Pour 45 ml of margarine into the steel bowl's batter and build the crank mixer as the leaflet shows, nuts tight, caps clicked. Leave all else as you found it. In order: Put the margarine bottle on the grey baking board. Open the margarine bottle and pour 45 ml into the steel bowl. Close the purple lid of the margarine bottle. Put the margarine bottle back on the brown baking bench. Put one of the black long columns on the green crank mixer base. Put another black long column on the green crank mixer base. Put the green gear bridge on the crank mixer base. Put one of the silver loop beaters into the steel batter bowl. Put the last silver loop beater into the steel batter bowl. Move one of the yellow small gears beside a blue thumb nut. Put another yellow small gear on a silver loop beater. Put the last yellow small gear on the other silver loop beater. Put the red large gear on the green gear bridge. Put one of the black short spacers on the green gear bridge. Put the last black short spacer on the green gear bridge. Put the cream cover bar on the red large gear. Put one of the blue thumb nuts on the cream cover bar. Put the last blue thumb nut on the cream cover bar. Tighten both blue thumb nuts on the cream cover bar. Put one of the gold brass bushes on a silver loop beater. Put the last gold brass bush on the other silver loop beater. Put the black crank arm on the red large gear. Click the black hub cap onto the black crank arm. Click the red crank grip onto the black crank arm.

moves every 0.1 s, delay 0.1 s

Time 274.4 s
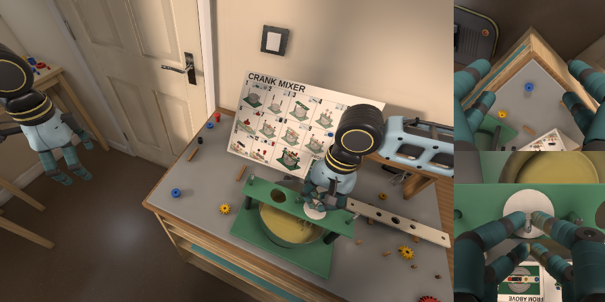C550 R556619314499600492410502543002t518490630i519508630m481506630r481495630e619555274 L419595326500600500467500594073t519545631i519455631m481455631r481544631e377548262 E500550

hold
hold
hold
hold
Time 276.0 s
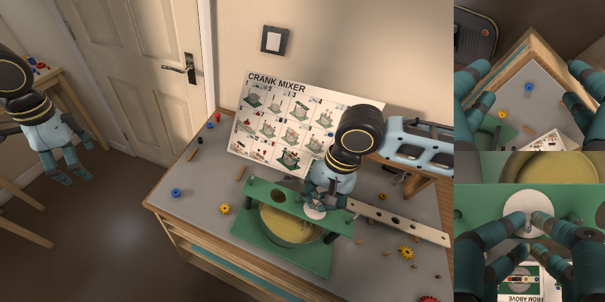C550 R556619314499600492410502543002t518490630i519508630m481506630r481495630e619555274 L419595326500600500467500594073t519545631i519455631m481455631r481544631e377548262 E500550

hold
hold
hold
hold
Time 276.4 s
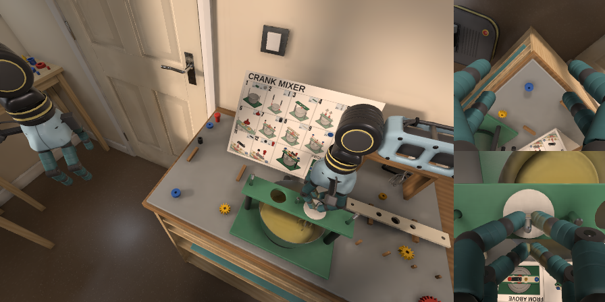C550 R556619314499600492410502543002t518490630i519508630m481506630r481495630e619555274 L419595326500600500467500594073t519545631i519455631m481455631r481544631e377548262 E500550

hold
hold
hold
hold
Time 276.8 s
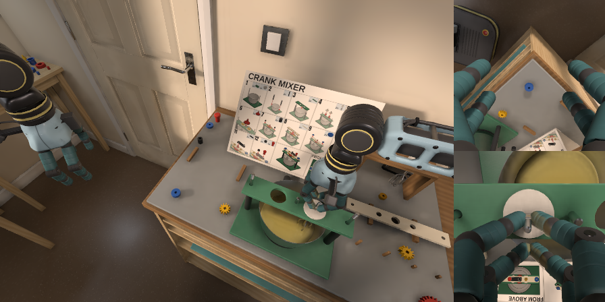C550 R556619314499600492410502543002t518490630i519508630m481506630r481495630e619555274 L419595326500600500467500594073t519545631i519455631m481455631r481544631e377548262 E500550

hold
hold
hold
hold
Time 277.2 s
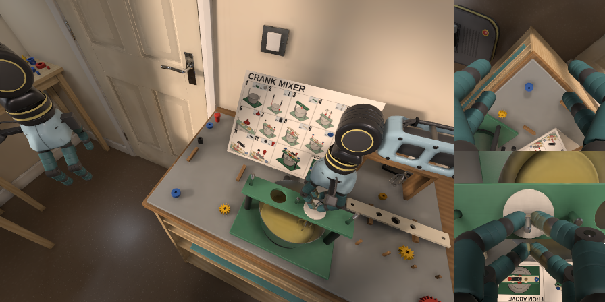C550 R556619314499600492410502543002t518490630i519508630m481506630r481495630e619555274 L419595326500600500467500594073t519545631i519455631m481455631r481544631e377548262 E500550

hold
hold
hold
hold
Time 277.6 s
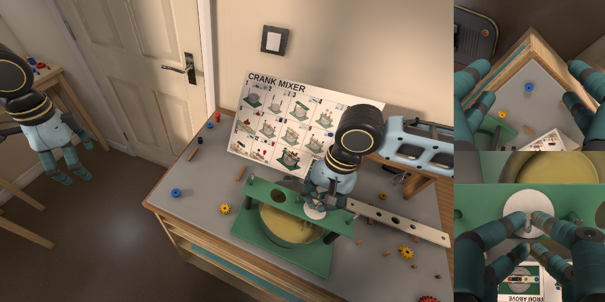C550 R556619314499600492410502543002t518490630i519508630m481506630r481495630e619555274 L419595326500600500467500594073t519545631i519455631m481455631r481544631e377548262 E500550

hold
hold
hold
hold
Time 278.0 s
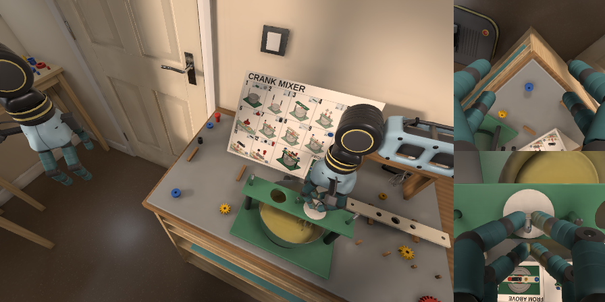C550 R556619314499600492410502543002t518490630i519508630m481506630r481495630e619555274 L419595326500600500467500594073t519545631i519455631m481455631r481544631e377548262 E500550

hold
hold
hold
hold
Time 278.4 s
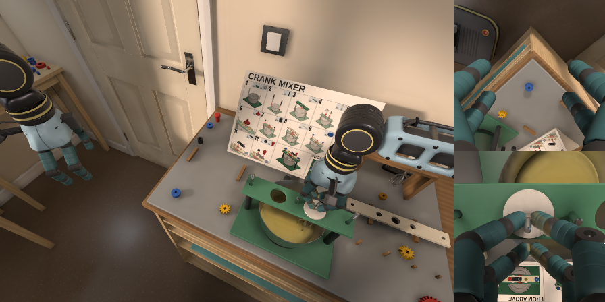C550 R556619314499600492410502543002t518490630i519508630m481506630r481495630e619555274 L419595326500600500467500594073t519545631i519455631m481455631r481544631e377548262 E500550

hold
hold
hold
hold
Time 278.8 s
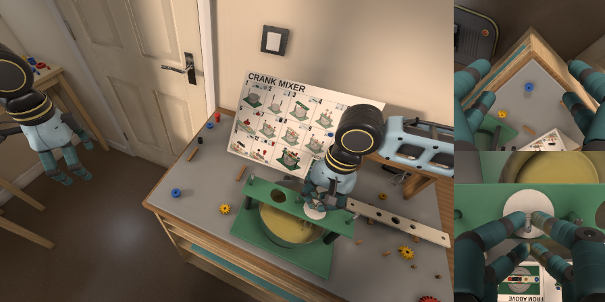C550 R556619314499600492410502543002t518490630i519508630m481506630r481495630e619555274 L419595326500600500467500594073t519545631i519455631m481455631r481544631e377548262 E500550

hold
hold
hold
hold
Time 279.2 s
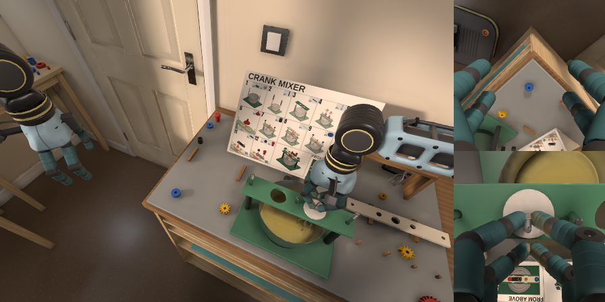C550 R556619314499600492410502543002t518490630i519508630m481506630r481495630e619555274 L419595326500600500467500594073t519545631i519455631m481455631r481544631e377548262 E500550

hold
hold
hold
hold
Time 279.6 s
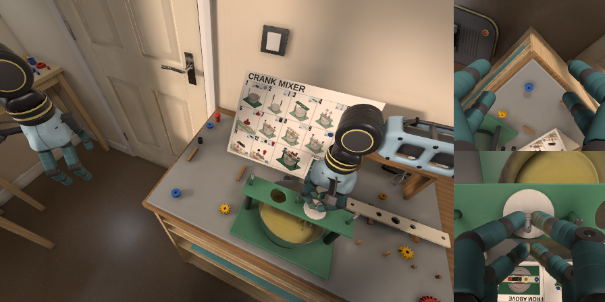C550 R556619314499600492410502543002t518490630i519508630m481506630r481495630e619555274 L419595326500600500467500594073t519545631i519455631m481455631r481544631e377548262 E500550

hold
hold
hold
hold
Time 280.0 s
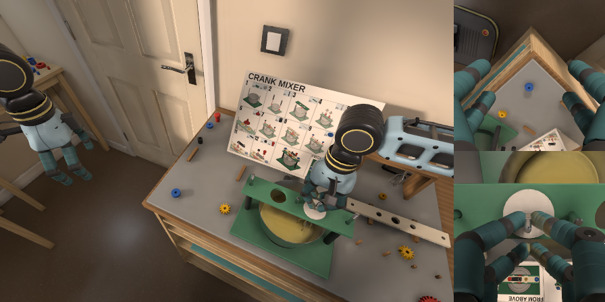C550 R556619314499600492410502543002t518490630i519508630m481506630r481495630e619555274 L419595326500600500467500594073t519545631i519455631m481455631r481544631e377548262 E500550

hold
hold
hold
hold
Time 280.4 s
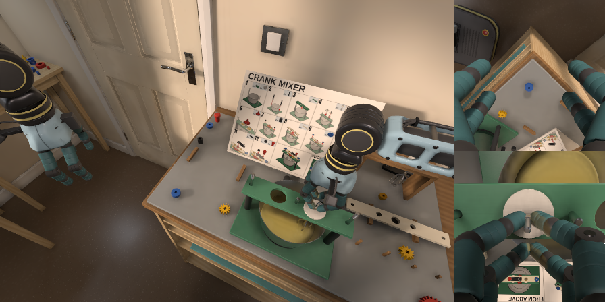C550 R556619314499600492410502543002t518490630i519508630m481506630r481495630e619555274 L419595326500600500467500594073t519545631i519455631m481455631r481544631e377548262 E500550

hold
hold
hold
Rt500510496i499487494
